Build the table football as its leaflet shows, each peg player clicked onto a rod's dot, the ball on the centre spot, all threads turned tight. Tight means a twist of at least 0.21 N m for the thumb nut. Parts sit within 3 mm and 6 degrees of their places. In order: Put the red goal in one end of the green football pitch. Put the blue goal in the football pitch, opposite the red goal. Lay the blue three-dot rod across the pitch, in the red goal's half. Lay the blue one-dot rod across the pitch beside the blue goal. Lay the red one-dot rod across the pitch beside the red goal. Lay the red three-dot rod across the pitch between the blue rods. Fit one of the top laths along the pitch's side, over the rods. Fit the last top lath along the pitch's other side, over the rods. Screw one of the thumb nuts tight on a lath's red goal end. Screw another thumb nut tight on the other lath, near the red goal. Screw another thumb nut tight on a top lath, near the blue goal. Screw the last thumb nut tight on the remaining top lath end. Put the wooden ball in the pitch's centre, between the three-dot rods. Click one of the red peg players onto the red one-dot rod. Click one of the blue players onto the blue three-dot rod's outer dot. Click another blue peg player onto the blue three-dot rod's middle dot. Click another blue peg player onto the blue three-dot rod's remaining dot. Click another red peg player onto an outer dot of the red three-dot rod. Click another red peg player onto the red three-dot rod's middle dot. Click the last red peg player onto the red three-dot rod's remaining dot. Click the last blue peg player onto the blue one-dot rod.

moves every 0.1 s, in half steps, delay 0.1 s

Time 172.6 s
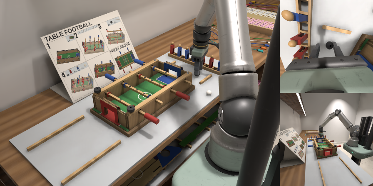C534 R561672540499600498454498411045e562558471

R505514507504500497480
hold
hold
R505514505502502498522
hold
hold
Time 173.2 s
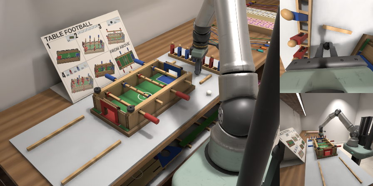C534 R561673541499600499454499411022e562558471

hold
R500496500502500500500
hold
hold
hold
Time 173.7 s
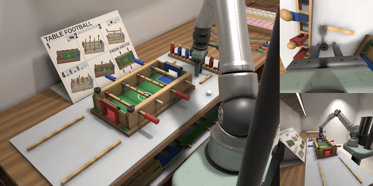C534 R562674541500600500453500412042e562558471

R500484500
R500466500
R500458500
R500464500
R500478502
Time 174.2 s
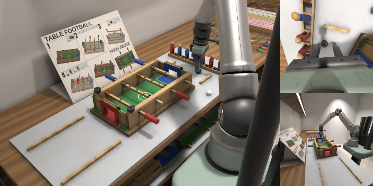C534 R562667541500600500453500412042e562556469

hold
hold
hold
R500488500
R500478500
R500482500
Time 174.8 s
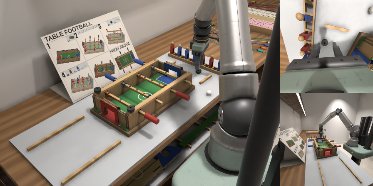C534 R562665541500600500453500412042e562554467

hold
hold
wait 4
R499500508
R498500514
R500502512
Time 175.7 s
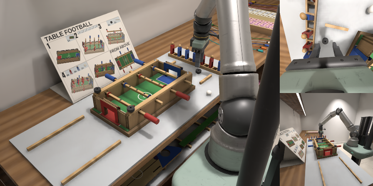C534 R562662543500600500453500412042e562554466

hold
R500500500
hold
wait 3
R500516500
R500532500
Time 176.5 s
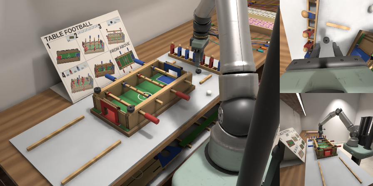C534 R561663544500600500453500412042e562555467

R500544500
R500544498
R500536500
R500524500
R500512500
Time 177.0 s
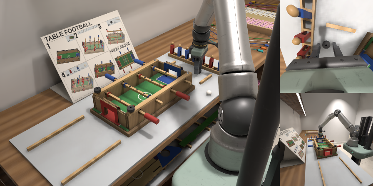C534 R561673544500600500453500412042e562559472

hold
hold
R500500500500500500460
R500500500500500500460
R500500500500500500460
R500500500500500500490
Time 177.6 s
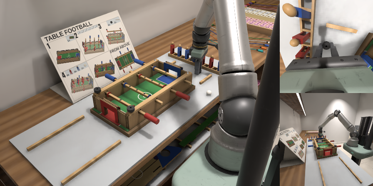C534 R561674544500600500453500412025e562559472

R500500500500500500490
R500500500500500500490
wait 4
R500482500
R496464499500494500500
R475448498500470500500
R451442495500446500500
R434446493500426500500
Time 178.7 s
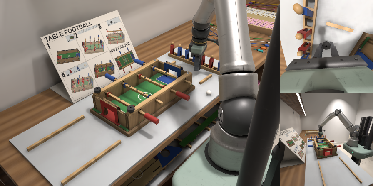C534 R559667543500600500462500407025e562556469

R426454493500416500500
R422460493500412500500
R422462491500412500500
R422462491500410500500
R422462493500410500500
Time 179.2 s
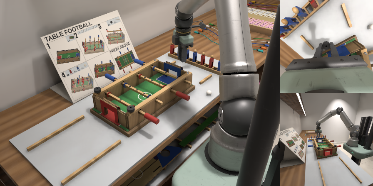C534 R539655541500600500538500408025e560552464

R422462493500412500500
R424464493500414500500
R428464492500418500500
R434468493498426500500
R451476495498442500500
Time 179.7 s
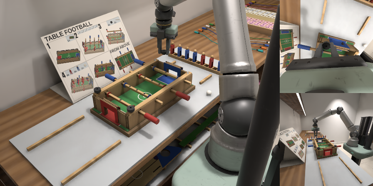C534 R518644539500600501594500466025e557552464

R467486497500462500500
R484492498500482500500
R494498499500494500500
hold
hold
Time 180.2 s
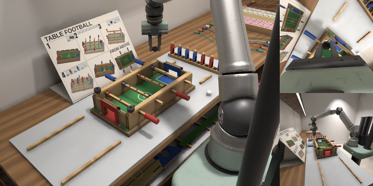C534 R510641538500600500600500498025e556553465

hold
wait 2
R500518498
R500534498
R500540500
R500536500
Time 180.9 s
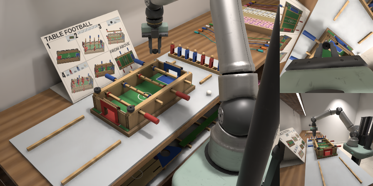C534 R510643538500600500600500498025e556554466

R500530498
R500522498
R500510500
hold
hold
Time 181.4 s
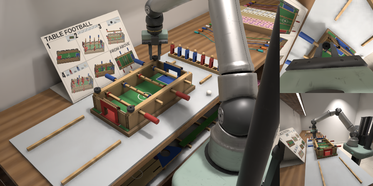C534 R510651538500600500600500498025e556556468

R500500500500550500500
R500502500500600502500
R502502500500616500500
R502502500500616500500
R504502499500618500500
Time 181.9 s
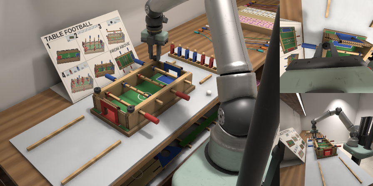C534 R510651538500600500582500443025e551555466

R504502499500618500500
R504502499500618500500
R502502498500618500500
R502502498500618500500
R502502498500618502500
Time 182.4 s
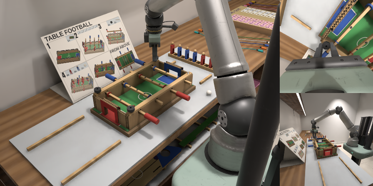C534 R510651538500600500484500401025e544554463

R501502496500618502500
R501502496500618500500
R499502496498618500500
R497502496498618500500
R497502496498616500500
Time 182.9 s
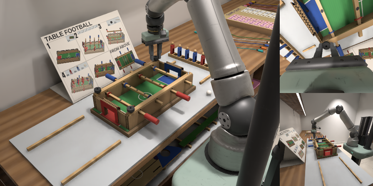C534 R511651538500600501404500472025e536554460

R495502495500616500500
R495502495500618502500
R495502497498618502500
R495502497498616502500
R496502499500616502500
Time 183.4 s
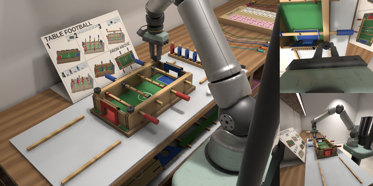C534 R511651538501600500432500574025e528555457

R494502499500618502500
R494502499500618502500
R496502501500618502500
R496502501500610500500
R496502503502578500500
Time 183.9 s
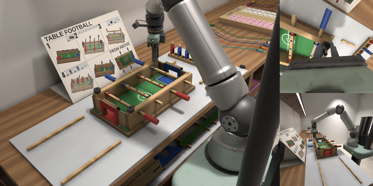C534 R511651537500600500536500593025e520558455

R498502502502540500510
R498502502500516500509
hold
hold
hold
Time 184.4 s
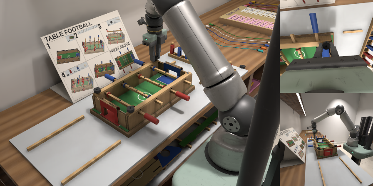C534 R510651537500600499569500572025e516559454

hold
R500500500502492500500
R500500500500450500500
R500500500500404500500
R502500500500386502500
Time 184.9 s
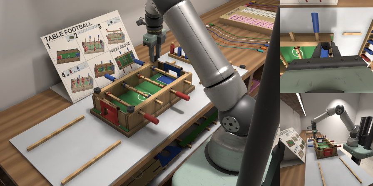C534 R510652538500600500564499577034e517559454

R500498498500382500500
R500500500500382500500
R500500500500382500500
R500500500500382500500
R500500500500382500500
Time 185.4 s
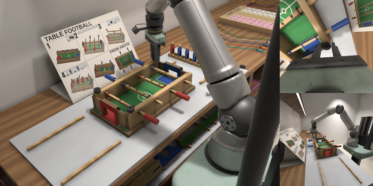C534 R510652538500600500452500588034e527555457

R500500500500384500500
R500500500500384500500
R500500500500382500500
R500500500500382500500
R500500500500382500500
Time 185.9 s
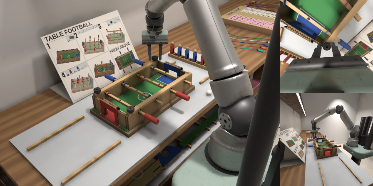C534 R510652538500600500400500495034e535554460

R500500500500382500500
R500500502500384500500
R500500500502384500500
R500500500502382500500
R500498500500382500500
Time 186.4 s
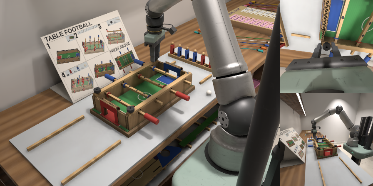C534 R510652538500600500461500408034e542554462

R500500500500382498500
R500500500500382500500
R500500500500382500500
R500502500500382500500
R500500498500382500500
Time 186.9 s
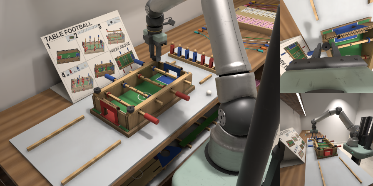C534 R510651538500600500566500425034e550554466

R500500500500390500500
R500500500500422500500
R500500500500460500488
R500500500500484500500
hold
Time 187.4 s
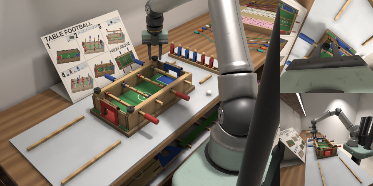C534 R510651538500600500600500498026e555556468

hold
R500500500500502500495
hold
hold
R502502500500550500500
